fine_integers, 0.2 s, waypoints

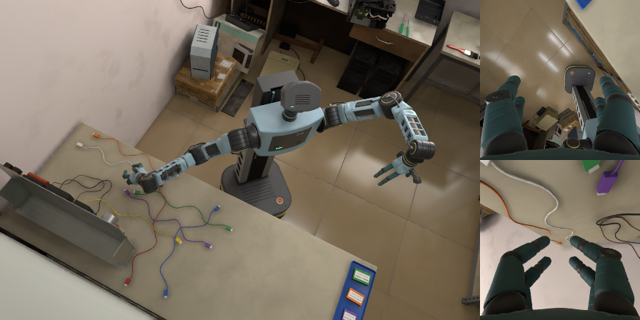R -39 -729 108, -69 -32 -65, 42 -91 1, 28, tips 19 -22 131, 19 22 131, -19 22 131, -19 -22 131. L 459 307 457, -1 -1 -100, 0 -100 1, 112, tips 19 66 131, 19 -66 131, -19 -66 131, -19 66 131. Base. Camera 798 -595 1730, -41 22 -89, 32 94 8
-3924,-72898,10764,26335,5749,-12115,2821,1857,-2206,13103,1857,2235,13102,-1857,2242,13108,-1857,-2236,13123,45883,30721,45682,31326,26,-81,11170,1857,6609,13105,1857,-6606,13105,-1857,-6606,13105,-1857,6613,13102,0,0,0

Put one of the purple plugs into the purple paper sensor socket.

-4403,-73573,10133,26409,5795,-12032,2790,1857,-2231,13122,1857,2214,13135,-1857,2249,13104,-1857,-2206,13135,45226,29745,46180,31428,21,6,11170,1857,6610,13105,1857,-6606,13105,-1857,-6606,13105,-1857,6614,13102,-129,-180,-25
